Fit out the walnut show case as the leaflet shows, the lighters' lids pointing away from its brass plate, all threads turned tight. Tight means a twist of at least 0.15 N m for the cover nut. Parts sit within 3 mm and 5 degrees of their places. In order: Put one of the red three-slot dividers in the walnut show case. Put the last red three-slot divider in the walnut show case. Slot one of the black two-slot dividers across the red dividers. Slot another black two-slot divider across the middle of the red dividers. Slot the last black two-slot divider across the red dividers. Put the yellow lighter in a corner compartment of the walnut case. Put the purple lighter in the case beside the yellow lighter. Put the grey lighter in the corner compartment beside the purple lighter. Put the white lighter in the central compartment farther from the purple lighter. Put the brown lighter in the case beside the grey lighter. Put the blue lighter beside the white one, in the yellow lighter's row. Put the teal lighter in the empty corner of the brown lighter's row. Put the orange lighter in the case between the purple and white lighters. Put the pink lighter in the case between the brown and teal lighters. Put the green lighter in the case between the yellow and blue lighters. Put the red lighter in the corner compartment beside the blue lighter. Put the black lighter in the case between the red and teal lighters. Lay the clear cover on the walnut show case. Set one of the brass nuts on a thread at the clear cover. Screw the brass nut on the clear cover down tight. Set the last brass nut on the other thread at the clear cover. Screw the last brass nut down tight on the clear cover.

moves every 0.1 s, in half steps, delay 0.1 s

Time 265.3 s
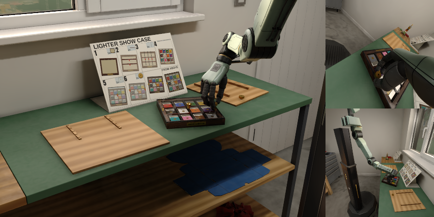C523 R556645602500600500430500429022t520537648i530578649m508578649r487549579e580568544

Rt501512497i499495499m500495498r500500497
Rt502521493i499490497m500491496
Rt502519494i499492498r500500496
Rt502519494i499492498r500500497
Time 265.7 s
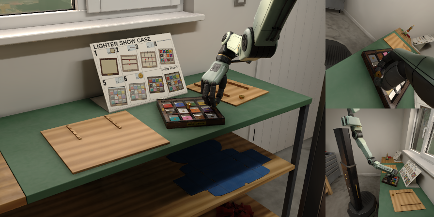C523 R556645602501600500430501428016t520540647i531575649m508574647r487549576e580568544

Rr500500497
Rt502520493i498490497m499493498r500500497
R498500498498504502500t502521493m499492498r500501497
R498500496500532502500r500501497
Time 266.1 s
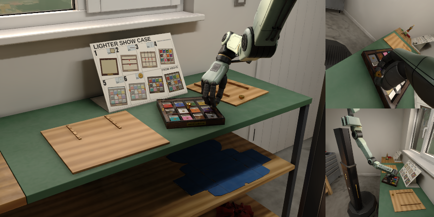C523 R556645602500600500430500429016t519540647i530575649m508574648r487549573e580568545

R500498496500566500500
R500498496500584500500i499489497m500495498r500501497
R498498496500590500500
R498498496500592500500
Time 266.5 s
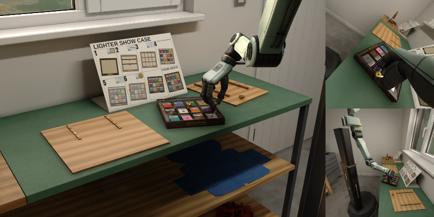C523 R557644602500600500405500470015t519540647i531575649m507572648r487550569e585577529

R498498496500592502500t504521493i498490497r500502499
R496498496502588502500
R496498496502584500500
R496498496502578500500
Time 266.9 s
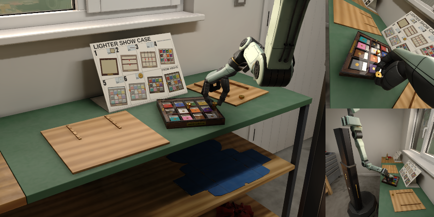C523 R557644602500600499407501536015t519539647i531574649m507572648r487552568e585585508

R496500498502572500500
R496500498502566500500
R496500498502560500500
R496500500502556500500
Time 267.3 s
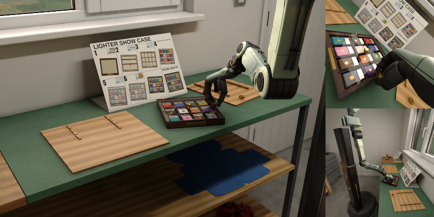C523 R557645602500600499442501581015t519540647i531574649m507573648r487552568e584587495

R496500500502556500500
R494498501502554500500
R496500500502550500500
R496500502502550500500
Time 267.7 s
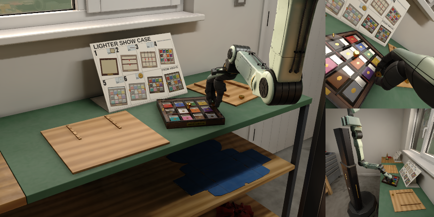C523 R556645601500600499478501598015t519540647i531574649m507573648r487552568e584587489

R496500502500550500500
R496500502500552500500
R496500502502554500500
R496498502502556500500
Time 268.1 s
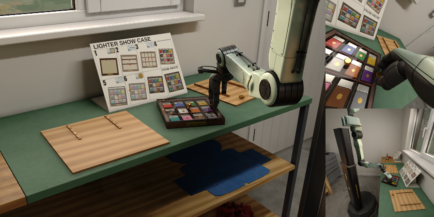C523 R556645601500600499512501599015t519540647i531574649m507573648r487552568e583587489

R496498502500560500500
R496500504500564500500
R496498504500568498500
R496498504498574498500
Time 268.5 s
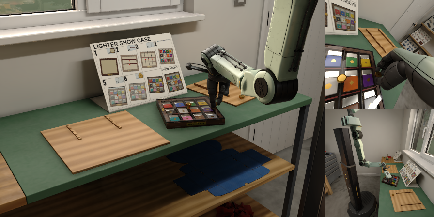C523 R556645601499600500555500583015t519540647i531575649m507573648r487552568e579586497

R496500504498580500500
R498500504500564500500
R498500504500530498500
Rt506521493i498489496
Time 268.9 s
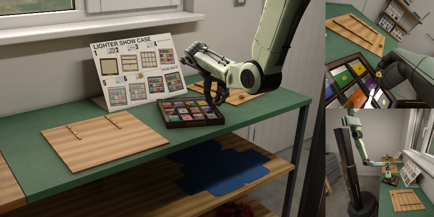C523 R556645602500600500588500548015t518540647i531574649m507573648r487552568e572584508

hold
hold
Rt506529488i497485494m500490496
Rt506531487i497484494m500489496
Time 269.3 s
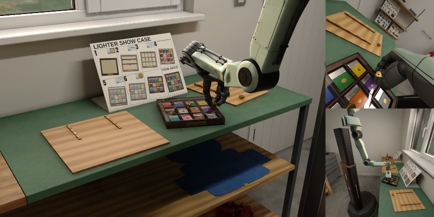C523 R556645601500600500588500547015t519540647i531575649m507573648r487552568e572584508

R500498504500512500500t506532487i497482494m500488496
R500498504500532500500
R500500504500546500500
R500500504500550500500
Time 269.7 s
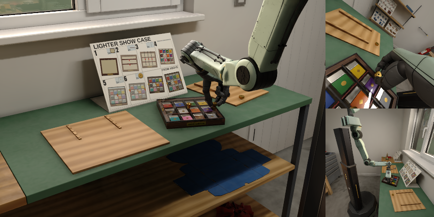C523 R556645601500600500596500528014t520541648i531575649m507572649r487552568e569582514

R500500504500550500500
R500500504500550500500t505529488i497483494m500490496
R502500504500538500500
R502500502500518500500t505528489i497484494m500491496
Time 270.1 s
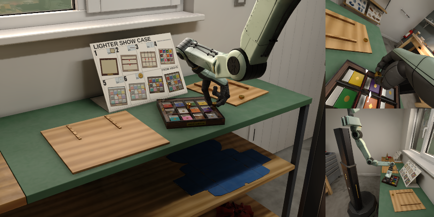C523 R555645602500600500600500497014t519541648i531575650m507572649r487552568e564578523

R502500502500506500500
Rt506527489
Rt506527490i498485495
R502500502500498500500t503514496i499492498m500496499
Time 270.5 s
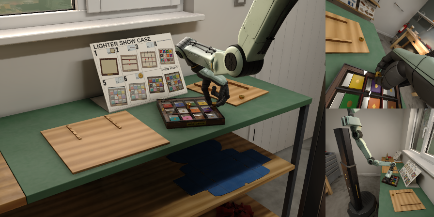C523 R555645602500600500600500493014t519540648i530575649m507572649r487552568e564577524

R502500502500496500500t499500500i499500500m500500501
R502500502500476500500t499500500i500501500m500501500
R500500500500444500500t500500499
R500500500502424502500t500500499i500501499m500501499
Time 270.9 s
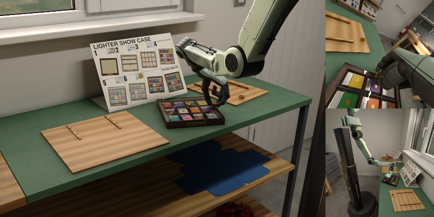C523 R556644602500600499600500507018t518538648i530576650m507574650r487552568e566580518

R502500498502416502500i500502500
R502500498502414500500t500498500i500503500m500503500
R502500500502418500500t500498500m500503500
R500500500502432500500t500498500i500501500
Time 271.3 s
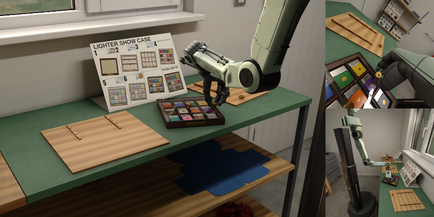C523 R556644602500600499576500565022t519537648i530578650m507576649r487552568e576586501

R500500500502460502500i500499500m500500499
R500502500502484502500t500499500m500499500r500499502
Rt501498501i500500501m501500501r500498506
Ri500501500m501501501
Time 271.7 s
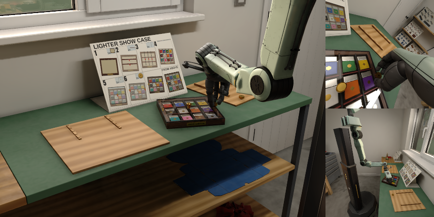C523 R556645602500600500557500582023t518535648i530578650m507577649r487552569e579586497

R500500498500500500500i500501500r500499506
Rm501501500r500499506
Rt500502500i500498500m501498500r500498506
R502498500t500505500i500496500m500496500
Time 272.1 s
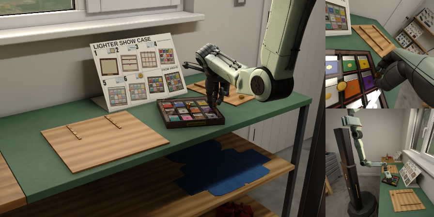C523 R556645602500600500557500582026t519533649i531579650m508578649r487549577e579586496

R504498498500498500500i500496500
Rt500504500i500496500m500495500
Rt500501500i500499500m500499500
R500500500500502500500t501515495i499493497m500494497r500501498
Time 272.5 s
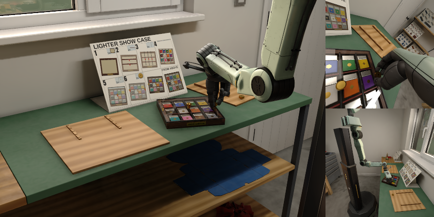C523 R556644601500600500556500583019t520537649i531576650m508574650r487548580e579586496

R500500500500508500500t502525491i498488496m499490495r500500496
R500500500500522500500
R500500502500536500500t503524492i498487496m499489496r500500496
R500498502500542500500t505525491i498486496r500500497
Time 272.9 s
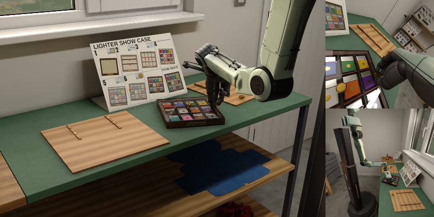C523 R556645601500600500565500576015t518540648i531575650m507573649r487548576e577586499

R502498502500546500500r500500497
R502500502500548500500t507527490i497486495m500489495r500501497
R500500500500542500500t507524492i497489496m500490496r500501497
R500498502498524498500t508525491i497488496r500501497
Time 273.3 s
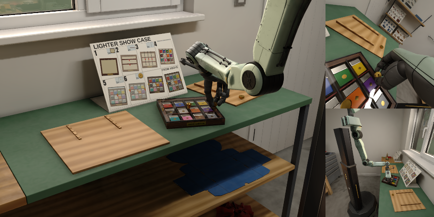C523 R556645601500600501588500547013t516540648i531574650m507571648r487549572e572584507

Ri497487495r500501497
Rt508524491m500492496r500501497
Rt509523492i497488496m500493497r500501498
Rt506515496i498492498m500495498
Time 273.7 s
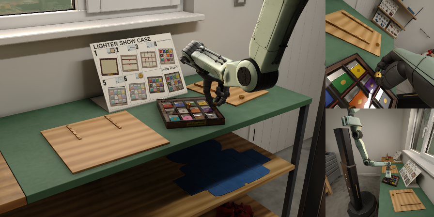C523 R556645601500600500590500544013t516540648i531574649m507571649r487550568e571584509

R502500502500496502500t501504499i500498499m500499499r500500501
R502500502500492502500t499500500i501500500m500501500
R502500500500486500500t499500500i500501500r500499501
R500500500500480500500t500500499m500501500
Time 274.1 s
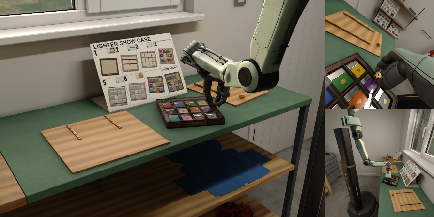C523 R556644601500600500587500549017t516538648i532575650m507572649r487550569e573584507

R500500500500474500500t500500499i499501500m500501500
R500500500502474500500t500497499i500504500m500504500
R500500500502482500500m500504500
R500500500500490500500t500497500
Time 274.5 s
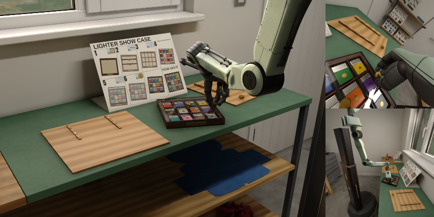C523 R556644601500600500578500563021t516536647i531577650m507575649r487550569e575585503

Rt502498501i499500500r500499504
Rt503499501m501501501r500499507
Rm501501501
Ri500501500r500500506
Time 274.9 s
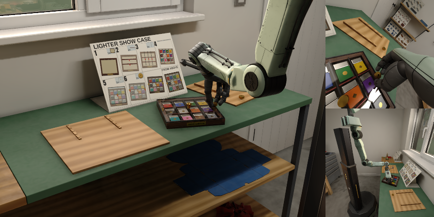C523 R556645602500600500576500565026t518533648i530578650m507578649r487549574e576585502

Rt501500500m500501500r500500504
Ri501500500m500499500r500500504
Rt501504500i500496500m500496500r500500502
R498500500m500495500
